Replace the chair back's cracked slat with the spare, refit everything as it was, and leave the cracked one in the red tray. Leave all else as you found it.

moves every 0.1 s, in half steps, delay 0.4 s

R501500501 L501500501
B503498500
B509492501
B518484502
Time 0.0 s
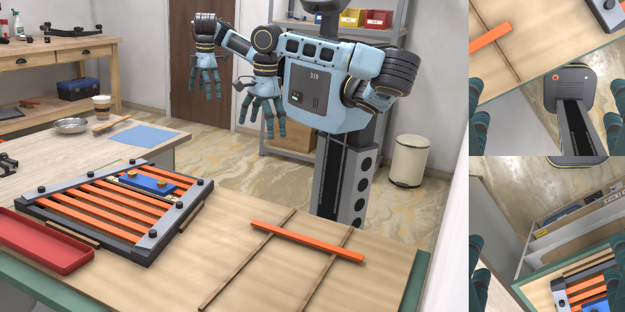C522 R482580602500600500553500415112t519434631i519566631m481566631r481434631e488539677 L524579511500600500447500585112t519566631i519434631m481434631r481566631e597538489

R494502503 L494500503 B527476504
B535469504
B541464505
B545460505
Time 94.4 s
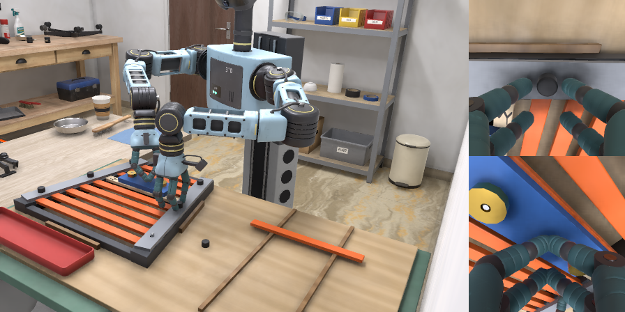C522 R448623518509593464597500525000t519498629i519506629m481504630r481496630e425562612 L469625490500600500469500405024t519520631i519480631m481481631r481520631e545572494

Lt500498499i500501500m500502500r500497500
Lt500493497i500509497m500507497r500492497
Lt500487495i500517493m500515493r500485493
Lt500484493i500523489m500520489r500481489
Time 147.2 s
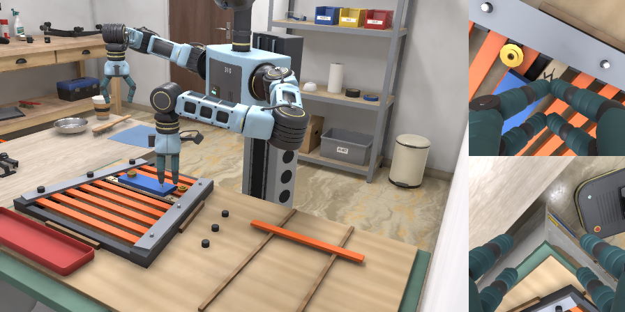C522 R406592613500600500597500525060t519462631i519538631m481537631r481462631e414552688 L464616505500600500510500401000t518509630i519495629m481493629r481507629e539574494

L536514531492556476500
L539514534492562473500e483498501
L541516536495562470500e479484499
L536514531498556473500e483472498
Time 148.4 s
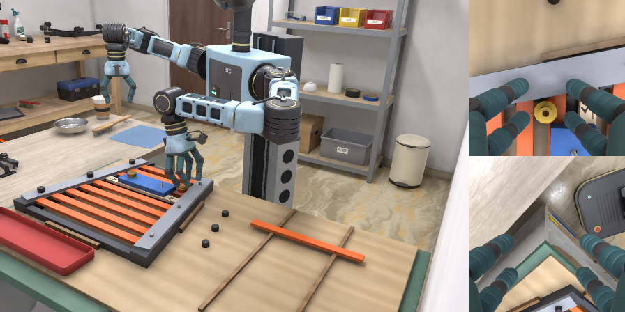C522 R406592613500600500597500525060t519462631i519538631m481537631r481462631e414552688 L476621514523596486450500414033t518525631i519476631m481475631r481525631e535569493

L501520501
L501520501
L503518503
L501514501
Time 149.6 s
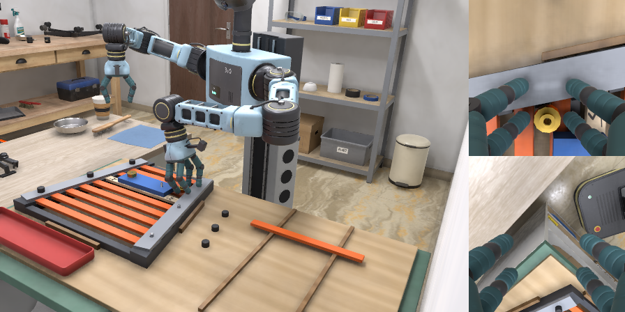C522 R406592613500600500597500525060t519462631i519538631m481537631r481462631e414552688 L476626514523596486449500414033t518525631i519476631m481476631r481525631e535571494

Lt500496500i500505500m500504500r500495500
hold
Lt500496500r500499500
Lt500496500i500503500
Li500502500m500504500r500500499
Lt500501500i500501500m500500501r500497499
Lt500498499i500505498m500505499r500492498
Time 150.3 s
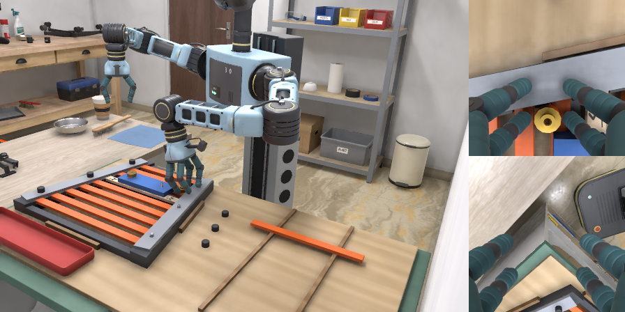C522 R406592613500600500597500525060t519462631i519538631m481537631r481462631e414552688 L476626514523596487449500414026t518521631i519479631m481477631r481524632e535571494

Lt500495498i500510496m500511497r500486496
Lt500491497i500515494m500516495r500481494
hold
L503502503i500507498
hold
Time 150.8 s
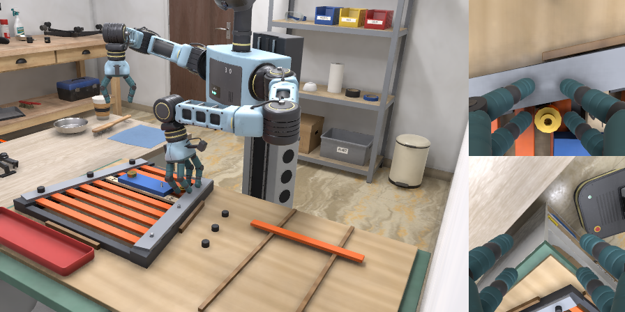C522 R406592613500600500597500525060t519462631i519538631m481537631r481462631e414552688 L476626514523596487449500414019t518519630i519483630m481478631r481524631e535571494

Li500500501
Lt500507503i500486505m500498502r500495500
Li500486505r500494500
Lm500498503r500493500
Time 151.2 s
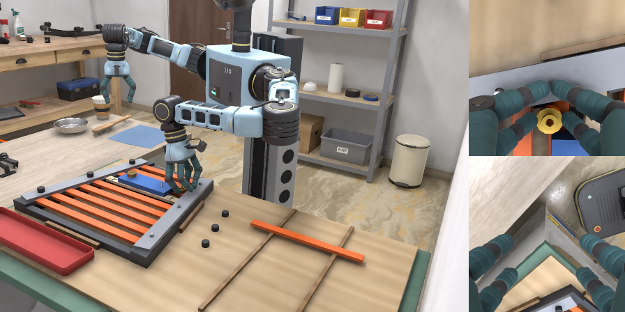C522 R406592613500600500597500525060t519462631i519538631m481537631r481462631e414552688 L476626513523596486450500414000t518511628i519495625m481484629r481522631e535571494

Lm500498503r500492500
Lm500497503r500491499
Lr500490498
L504502501r500489498
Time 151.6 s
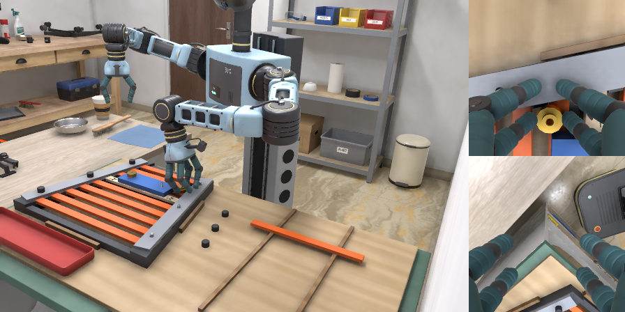C522 R406592613500600500597500525060t519462631i519538631m481537631r481462631e414552688 L476626514523596486450500414017t518517630i519484630m481483630r481523632e535571494

L506500503r500489497
L506494503m500497501r500488496
L506490503m500497501r500487496
L504490504500502500500
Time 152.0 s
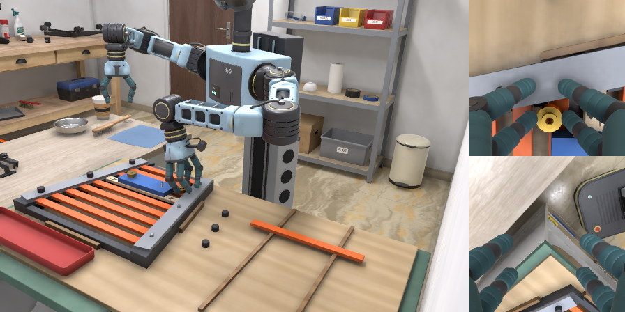C522 R406592613500600500597500525060t519462631i519538631m481537631r481462631e414552688 L476626514523596486450500414019t518518631i519482631m481483631r481522633e535571494

Lm500502499r500491496
Lr500493497
Lm500503499r500495498
L501500501m500503499r500496499
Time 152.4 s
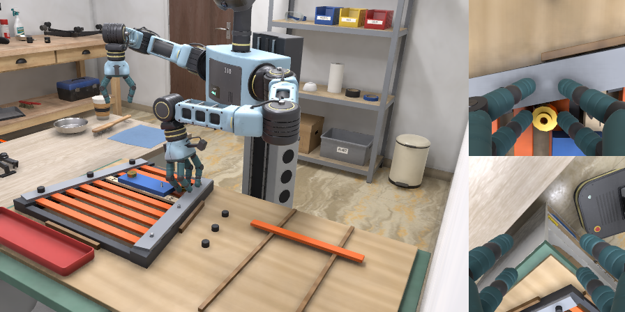C522 R406592613500600500597500525060t519462631i519538631m481537631r481462631e414552688 L476625514523596486450500414020t518518631i519482631m481477633r481516631e535571494

Lm500504498r500497499
L501500499m500504498r500498499
L497498494m500504498r500499499
L494498489m500504498r500499499
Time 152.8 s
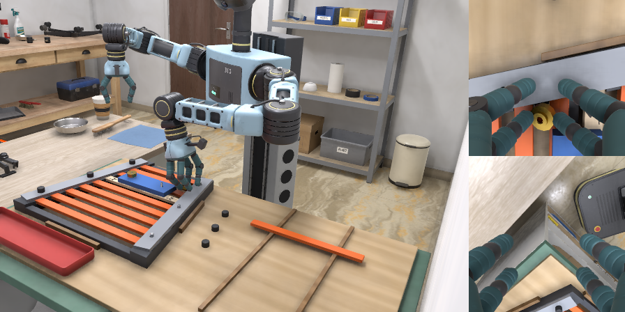C522 R406592613500600500597500525060t519462631i519538631m481537631r481462631e414552688 L476625514523596486449500414020t518518631i519482631m481479632r481514630e535571494

L492498485r500499500
L492498485m500503499r500501500
L494500486m500502500r500503501
L495500490m500500501r500504501
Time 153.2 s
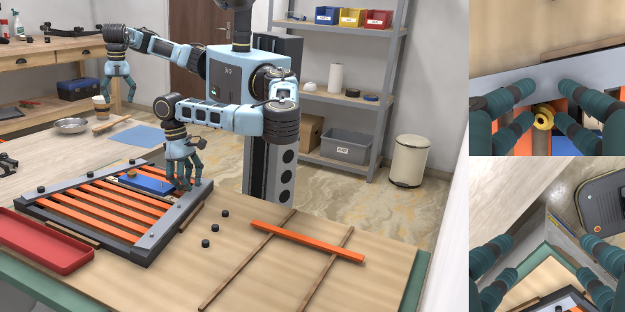C522 R406592613500600500597500525060t519462631i519538631m481537631r481462631e414552688 L476625513523596486449500414020t518518631i519482631m481481631r481515630e535571494

Lm500499501
Lr500502501
Lm500498501
hold
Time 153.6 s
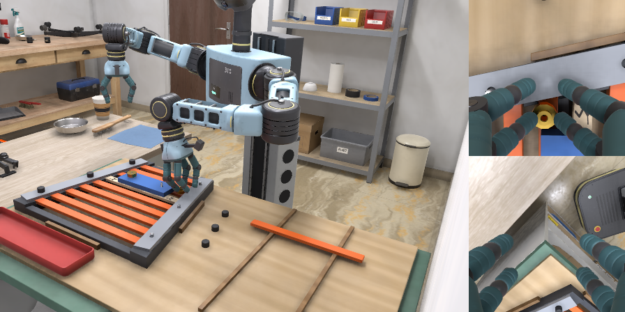C522 R406592613500600500597500525060t519462631i519538631m481537631r481462631e414552688 L475625511523596487449500414020t518518631i519482631m481484630r481515630e535570494

hold
Lt500506500i500494500m500492500r500506500
Lm500491500
Lm500490500r500505500
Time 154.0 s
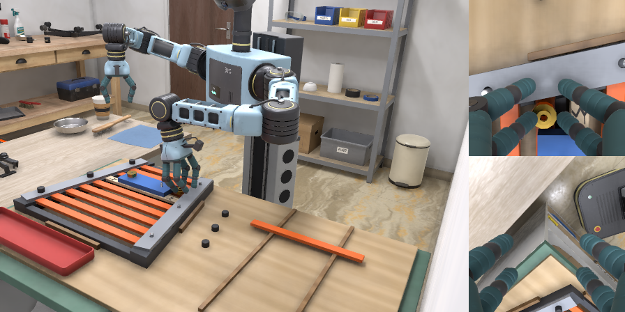C522 R406592613500600500597500525060t519462631i519538631m481537631r481462631e414552688 L474624510523596486449500414020t518518631i519482631m481483631r481518631e534570494

Li500498500m500497500
Lm500501500
hold
hold
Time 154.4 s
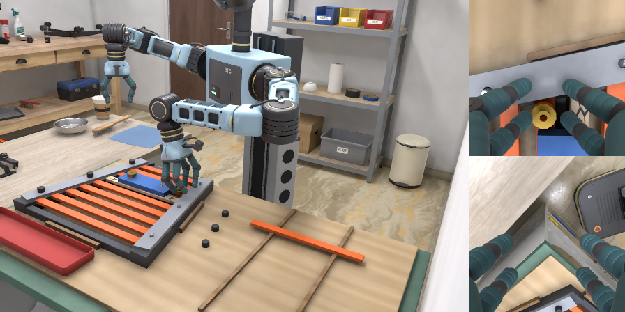C522 R406592613500600500597500525060t519462631i519538631m481537631r481462631e414552688 L474625510523596486449500414029t518523631i519478631m481476631r481522631e534570494

L501476501t500501500i500498500m500499500r500501500
L499454501501506499500m500499500e496476499
L492450503508536497500e490464499
L482462508517572494500r500501500
L472478512524604492500
L461486515527622489500
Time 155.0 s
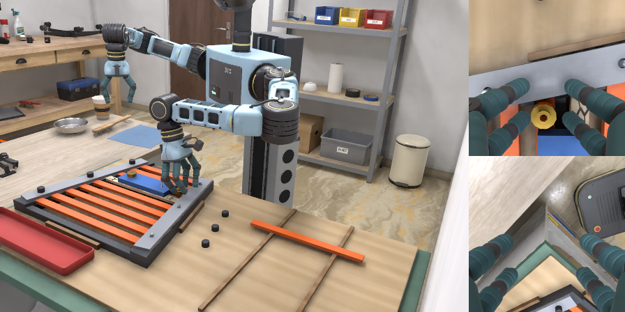C522 R406592613500600500597500525060t519462631i519538631m481537631r481462631e414552688 L474624510523596486449500414031t518524631i519476631m481476631r481524631e534570494

L457492517527632489500
L455496518527636489500
L455500518527640489500
L455500518525640491500
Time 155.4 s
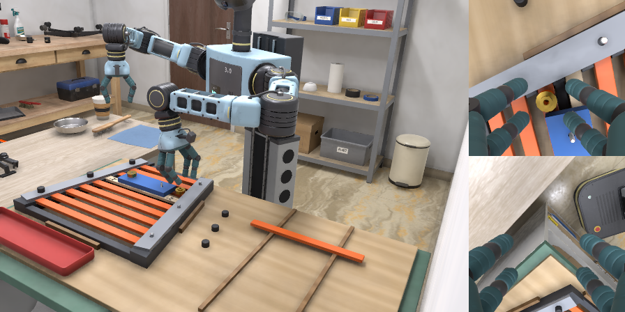C522 R406592613500600500597500525060t519462631i519538631m481537631r481462631e414552688 L471617511521597487419509442034t518525631i519475631m481475631r481525631e531566494

L454502517524640492500e465494508
L454500517522640491500
L455500518520640491500
L455500518518640492500
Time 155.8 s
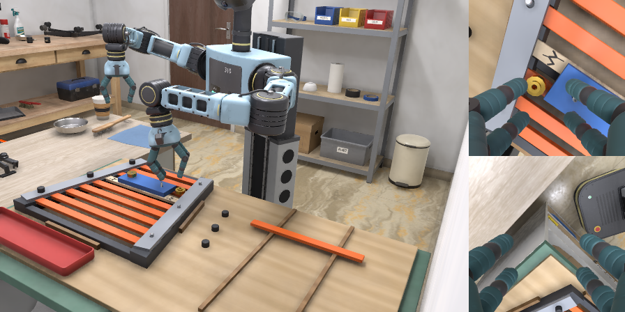C522 R406592613500600500597500525060t519462631i519538631m481537631r481462631e414552688 L464616514518598487402519507034t518525631i519475631m481475631r481525631e526566495

L455500518517642494500
L455500516515642492500
L455500516515642492500
L454502517513640493500
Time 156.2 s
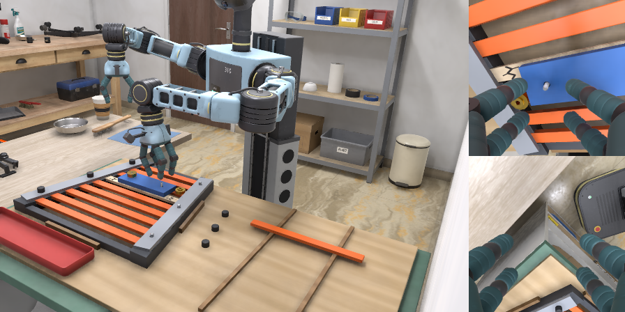C522 R406592613500600500597500525060t519462631i519538631m481537631r481462631e414552688 L456617517513598488438518577034t518525631i519475631m481475631r481525631e520565496

L454502517511642494500
L455500518508642494500
L457500517508642494500
L457500517505636494500
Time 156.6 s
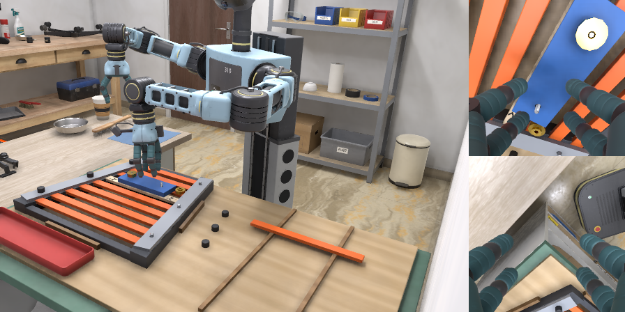C522 R406592613500600500597500525060t519462631i519538631m481537631r481462631e414552688 L448617519509599489513510599034t518525631i519475631m481475631r481525631e515565498

L464500515504616496500
L473500511503588497500
L486500506501554499500
hold
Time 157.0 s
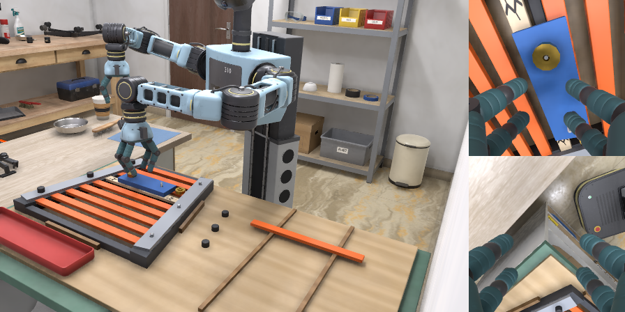C522 R406592613500600500597500525060t519462631i519538631m481537631r481462631e414552688 L440617522504599490581503559034t518525631i519475631m481475631r481525631e510565501

hold
hold
hold
hold
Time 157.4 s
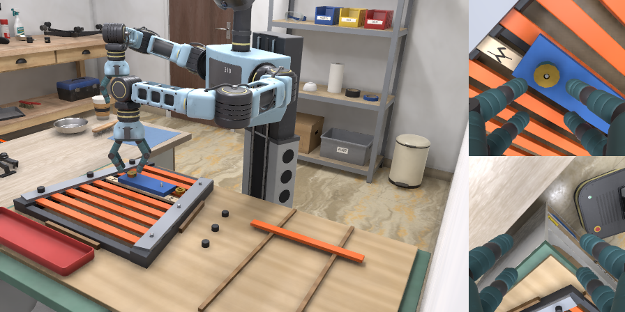C522 R406592613500600500597500525060t519462631i519538631m481537631r481462631e414552688 L435617524501600490600500507034t518525631i519475631m481475631r481525631e506565503

L503508500500502500500
L501518499
L501524499
L503526500
L503522500
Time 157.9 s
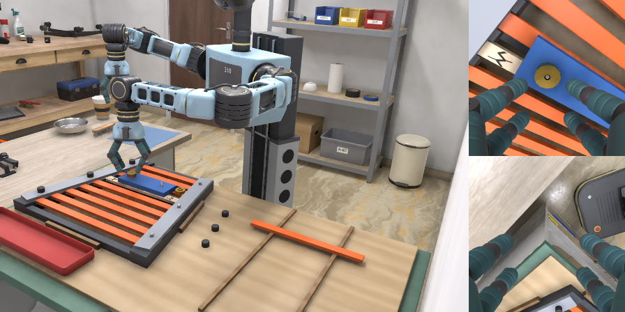C522 R406592613500600500597500525060t519462631i519538631m481537631r481462631e414552688 L434618524500600490600500503034t518525631i519475631m481475631r481525631e506565503

L503516500
hold
hold
hold
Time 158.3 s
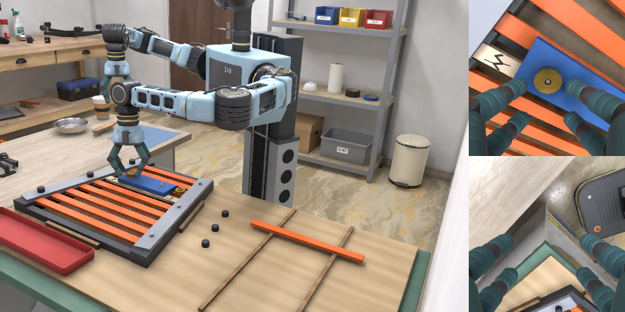C522 R406592613500600500597500525060t519462631i519538631m481537631r481462631e414552688 L434621524500600491600500502034t518525631i519475631m481475631r481525631e506567503

hold
L503500500t500489500i500511500m500512500r500488500
L506502500500496500500
L506502500500490500500t500489500i500512500m500512500r500489500
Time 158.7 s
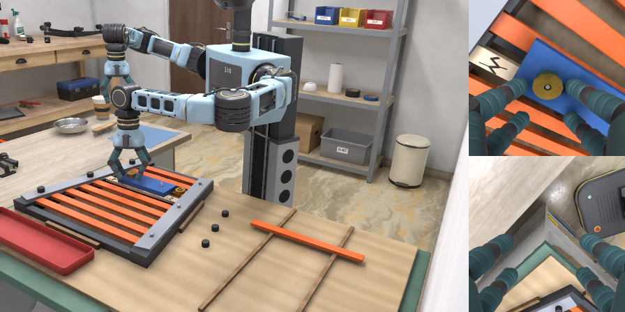C522 R406592613500600500597500525060t519462631i519538631m481537631r481462631e414552688 L434623524500600490600500502034t518525631i519475631m481475631r481525631e506567503

L506500500500484500500t500490495i500516493m500514493r500485493
L506502500500470500500t500475485i500540474m500533476r500466476
L507502501500452500500t501464474i500552453m500543458r500457458
L513500504500416500500t501463474i500551453m500536464r500464463
L517498508500384500500i500550452m500536464r500464463
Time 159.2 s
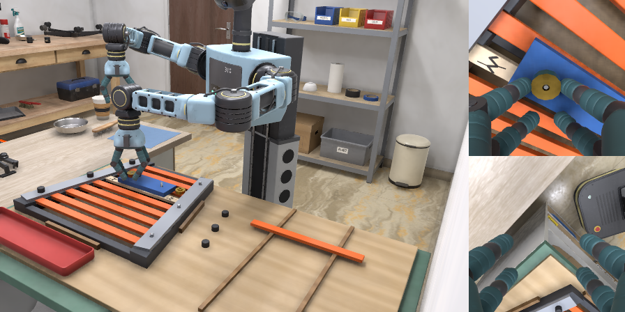C522 R406592613500600500597500525060t519462631i519538631m481537631r481462631e414552688 L435623524501600491600500505023t518519632i519479632m481486631r481514631e506567503

L519498512500362500500t499463474e494500503
L516498515500352500500t499463475
L512498519500348500500
L509498520500346500500
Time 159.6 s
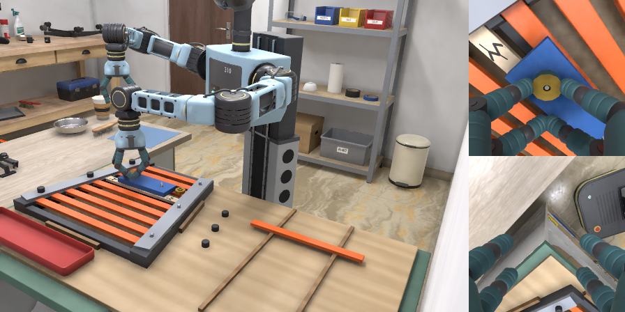C522 R406592613500600500597500525060t519462631i519538631m481537631r481462631e414552688 L436623524504600491593500537020t519518629i519482630m481495625r481504626e506568503

L505498521500346500500
L499498521500346500500
L495498520500346500500
L492498517501346499500
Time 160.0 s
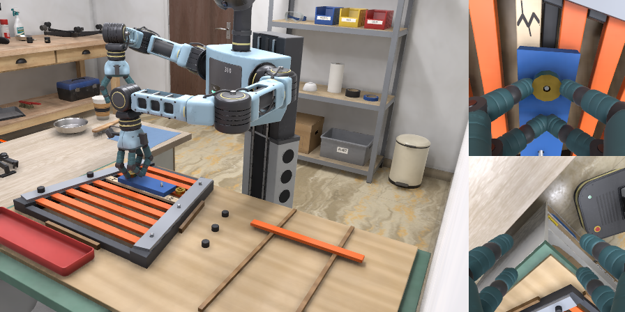C522 R406592614500600500597500525060t519462631i519538631m481537631r481462631e414552688 L438623527509600497535500594020t518518629i519482630m481495625r481504626e506568503

L488498513500346500500
L485498510500346500500
L483498506500346500500
L482498502501348501500
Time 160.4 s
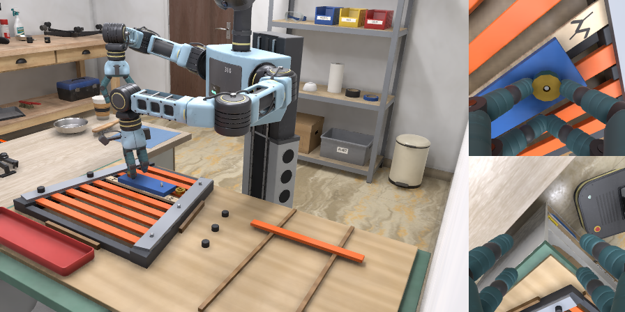C522 R406592613500600500597500525060t519462631i519538631m481537631r481462631e414552688 L438623531508600504451500587020t518518629i519482630m481495625r481504626e506570503

L483498498501348501500e503496497
L481498494499346501500
L486498489499346501500
L487498485500346500500
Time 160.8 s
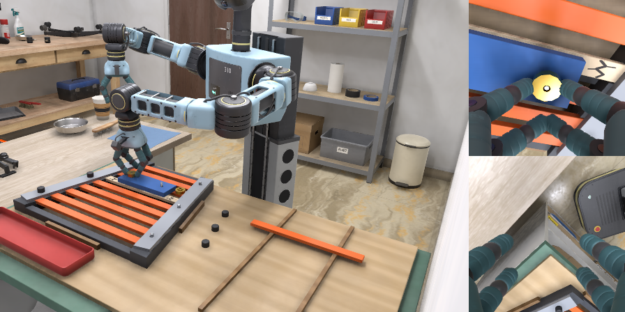C522 R406592614500600500597500525060t519462631i519538631m481537631r481462631e414552688 L435623533501600510400501508020t518517629i519482630m481495625r481504626e506572503

L490498482500348500500
L494498480500346500500
L498498479499346501500
L504498479499346501500
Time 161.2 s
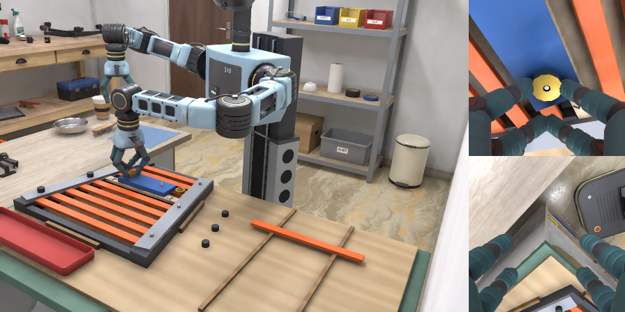C522 R406592613500600500597500525060t519462631i519538631m481537631r481462631e414552688 L431623532494600507422500437020t518518629i519482630m481495625r481504626e507571502

L508498480499348501500i500550451
L512498481500356500500
L509498487500396500500
L508498494500440500500
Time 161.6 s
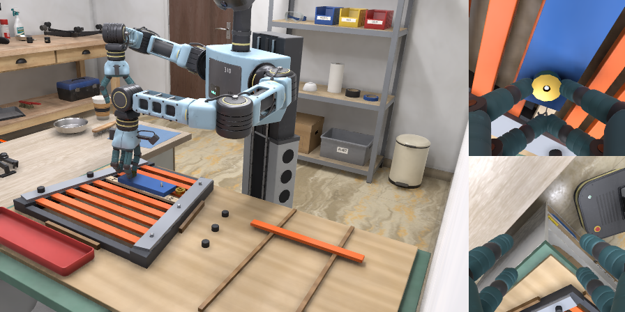C522 R406592613500600500597500525060t519462631i519538631m481537631r481462631e414552688 L430623528491600501498500400020t518517629i519482630m481495625r481504626e507571502

hold
hold
L503498500
hold
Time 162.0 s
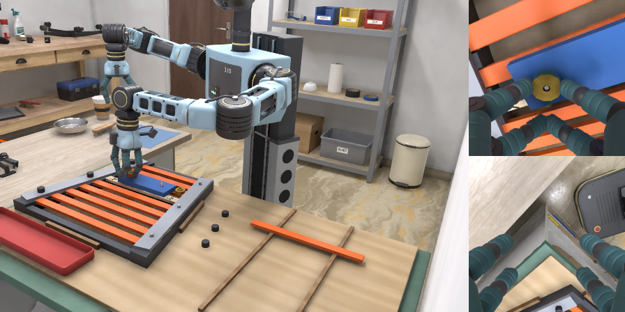C522 R406592613500600500597500525060t519462631i519538631m481537631r481462631e414552688 L431623525493600494567500426020t518517629i519482630m481495625r481504626e507572503

L501498501500504500500t500479490i500533481m500522485r500478484
L501498501500510500500t500501500i500501500m500501500r500501500
L500498503500524500500t500502500i500498500m500498500r500502500
L500496506500542500500t500504500i500496500m500496500r500503500
L497496509500572500500t500503500i500496500m500496500r500503500
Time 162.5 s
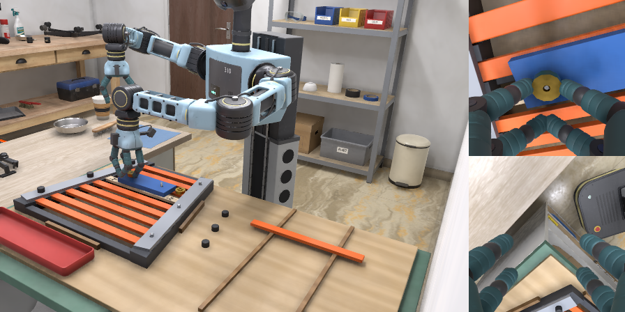C522 R406592613500600500597500525060t519462631i519538631m481537631r481462631e414552688 L431623525493600494570500428020t518517629i519482630m481495625r481504626e507572503

L498494514499606501500
L498494517499632501500i500499500m500493502r500508502
L501496520499644501500t500501501i500499500m500489503r500511503
L505498521500650500500t500501501m500488504r500512504
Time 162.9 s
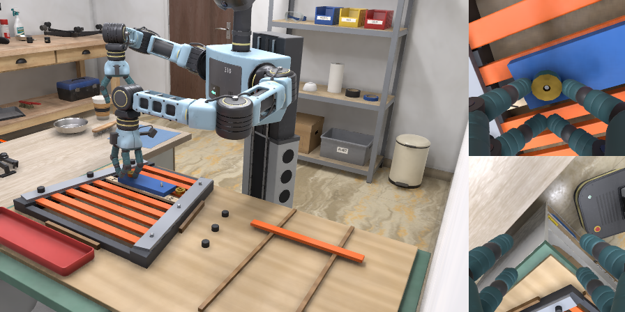C522 R406592613500600500597500525060t519462631i519538631m481537631r481462631e414552688 L431623526492600495561500421026t518521630i519479631m481493626r481507626e507572503

L508500521500652500500t500502501i500499500m500490503r500510503
L512500519500652500500m500493502r500507502
L517498516500652500500
L522498512500652500500e496492502
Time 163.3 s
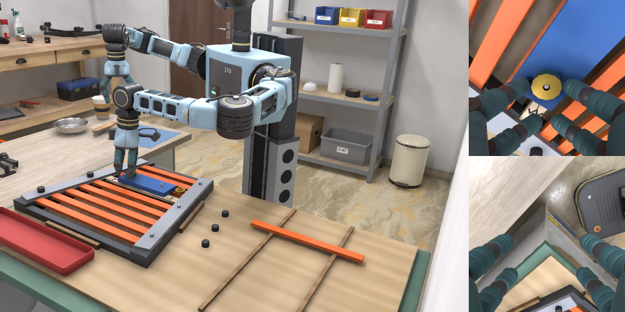C522 R406592613500600500597500525060t519462631i519538631m481537631r481462631e414552688 L430622528490600500499500400031t518523630i519476631m481486627r481514628e508571502

L523498508500652500500
L523498502501652501500
L523498499501652501500
L521498495500652500500
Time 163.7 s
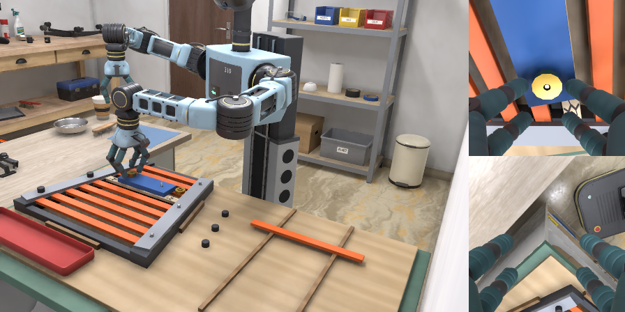C522 R406592613500600500597500525060t519462631i519538631m481537631r481462631e414552688 L432622532494600507424500436033t518525631i519476631m481477630r481523631e507571502

L521500492500652500500
L518500487500654500500
L516500483500654500500
L512498481500652500500
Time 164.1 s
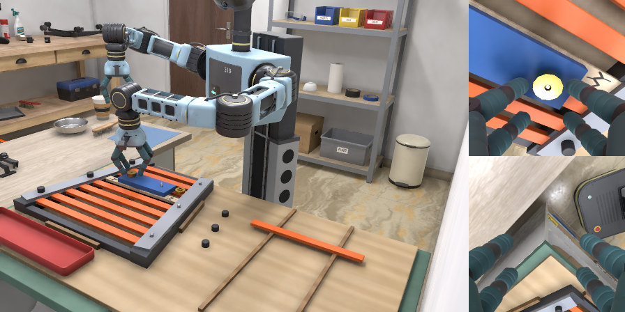C522 R406592613500600500597500525060t519462631i519538631m481537631r481462631e414552688 L435622533502600510401500516033t518525631i519475631m481476630r481524631e507570503

L508498480500652500500
L502498480500652500500
L497498480500652500500
L494500480500652500500
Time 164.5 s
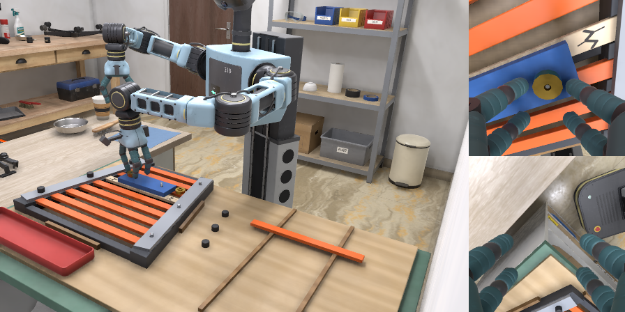C522 R406592613500600500597500525060t519462631i519538631m481537631r481462631e414552688 L438622530509600504458500591033t518525631i519475631m481476630r481524631e506570503

L490502482500652500500
L485504486500652500500
L484504491500652500500
L486502495500628500500
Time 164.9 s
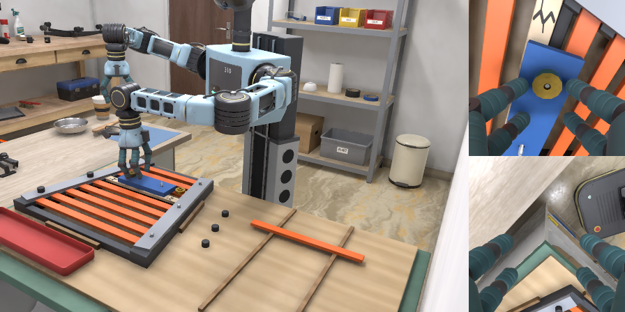C522 R406592613500600500597500525060t519462631i519538631m481537631r481462631e414552688 L438622527509600497532500595033t518525631i519475631m481476630r481524631e506569503

L491500497500582500500
hold
hold
hold
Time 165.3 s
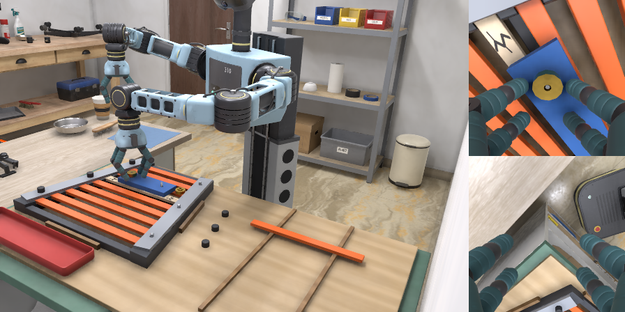C522 R406592613500600500597500525060t519462631i519538631m481537631r481462631e414552688 L436623524504600491593500537033t518525631i519475631m481476630r481524631e506568503

hold
L503500500500498500500t500495500i500506500m500505500r500495500
L504500498500494500500t500489500i500512500m500511500r500489500
L504500498500490500500t500489500r500489500
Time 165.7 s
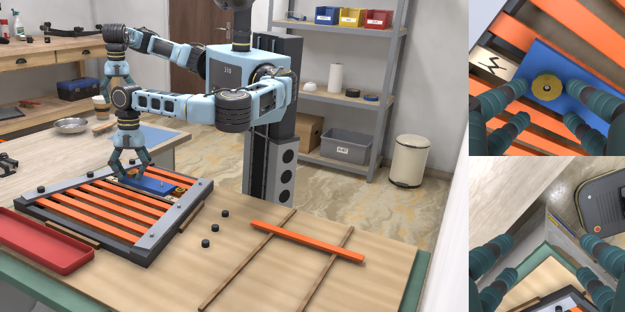C522 R406592613500600500597500525060t519462631i519538631m481537631r481462631e414552688 L434623524501600491600500502033t518525631i519475631m481476630r481524631e506568503

L504498498500484500500t500494498i500511496m500509497r500490497
L506500500500470500500t500478489i500535480m500529483r500470482
L509500503500450500500t501466477i500550458m500542464r500458463
L514498505499418501500t501470482i500544468m500531476r500469476
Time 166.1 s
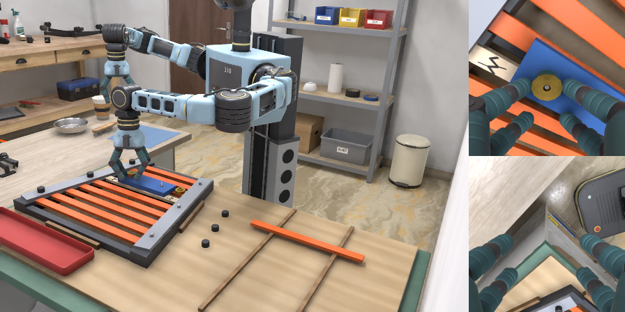C522 R406592613500600500597500525060t519462631i519538631m481537631r481462631e414552688 L435623524501600491600500504024t518520631i519480632m481482631r481518631e506568503

L517498511499386501500t501476488i500536477m500520487r500480487
L516496515500362500500i500537477r500480487e494498503
L515496519500352500500t500473485i500541471m500525482r500475481e493502504
L511496521500348500500t500469482i500545465m500530476r500471476e497506503
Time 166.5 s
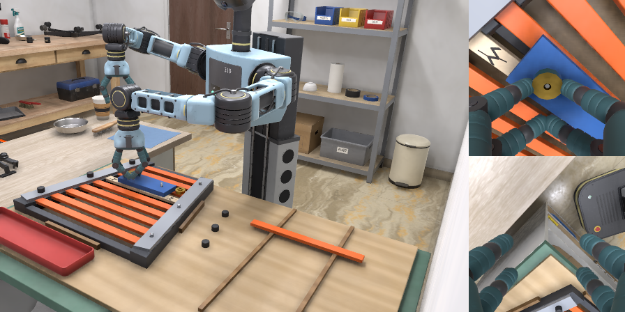C522 R406592613500600500597500525060t519462631i519538631m481537631r481462631e414552688 L435623524503600491597499523020t518518630i519482631m481495625r481504625e506568503

L506498522500348500500t500465478i500548458m500533470r500467470e499504501
L501496523500348500500t500462474i500550451m500536464r500464464e499506501
L496496521500348500500
L491496519500348500500t500463474i500550452
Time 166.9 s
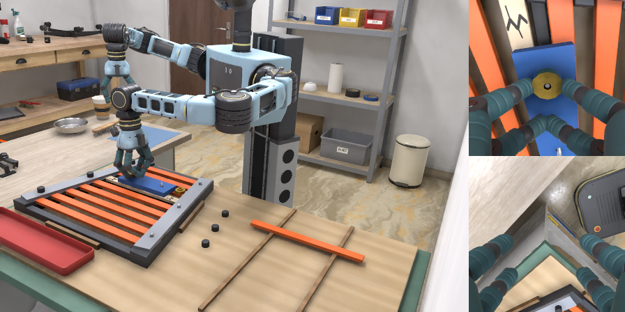C522 R406592613500600500597500525060t519462631i519538631m481537631r481462631e414552688 L438623526508600495555500583020t519518630i519482631m481495625r481504625e506568503

L486496517500346503500
L483496515500346503500
L482496510499346501500
L480496503500348500500
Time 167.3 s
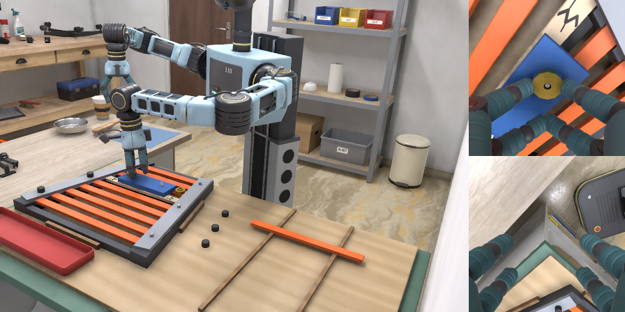C522 R406592614500600500597500525060t519462631i519538631m481537631r481462631e414552688 L439623530510599504463500593019t518518629i519483630m481495625r481504625e506570503

L479496499499348501500
L480496495500348503500
L483496489499346501500
L484496485499346501500
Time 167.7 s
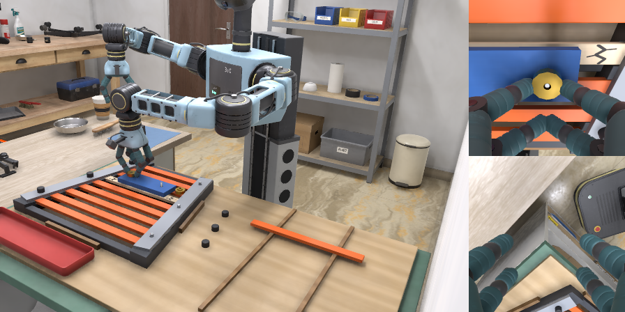C522 R406592614500600500597500525060t519462631i519538631m481537631r481462631e414552688 L436623533505600509409501542019t518518629i519482630m481495625r481504625e506571503

L487496482499346501500
L492496479499348501500
L498496476499348501500
L502496474500348500500e501494499
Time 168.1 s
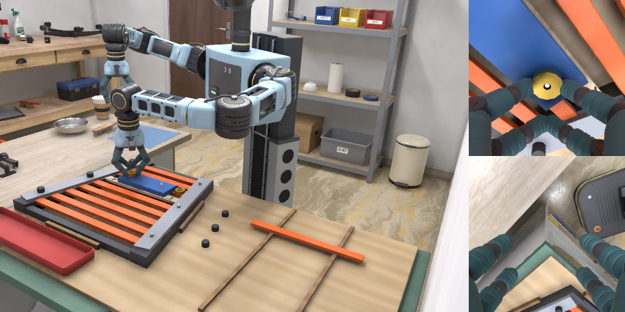C522 R405592614500600500597500525060t519462631i519538631m481537631r481462631e414552688 L432623533496600508414501450019t518518629i519482630m481495625r481504625e507572503

L506496476500348500500
L512496476500348500500
L516496480497354500500t501464476i500550451
L515496487499394499500
